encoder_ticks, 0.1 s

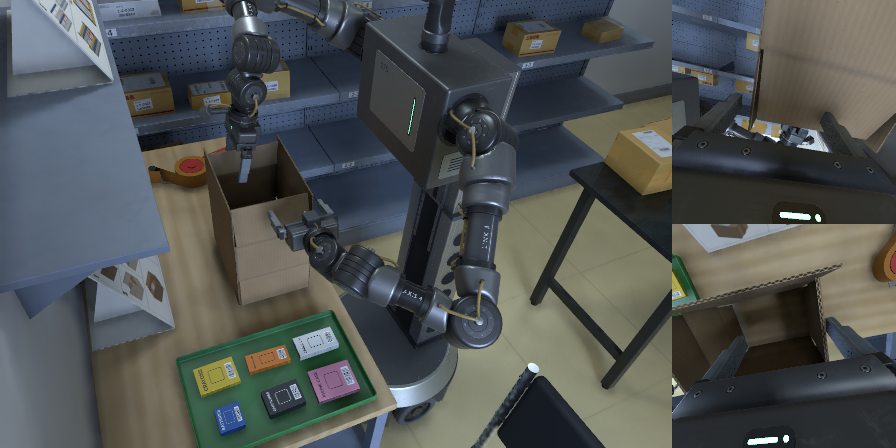R joints 118 14 -113 112 -67 9 10, 503 -111 304, 17 -2 -98, -6 -100 1, 110. L joints 37 47 -44 117 -44 23 54, 425 88 284, -5 -98 -17, 100 -5 0, 110. Torso joints 817. Base. Camera 807 938 1123, -36 -63 -68, -89 45 6
3387,2206,758,3327,1284,2150,2163,110,2472,2584,1551,3384,1548,2307,2663,110,817,0,0,2048

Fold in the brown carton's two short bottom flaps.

3370,2159,754,3294,1299,2143,2179,110,2467,2542,1526,3371,1548,2271,2643,110,817,0,0,2048
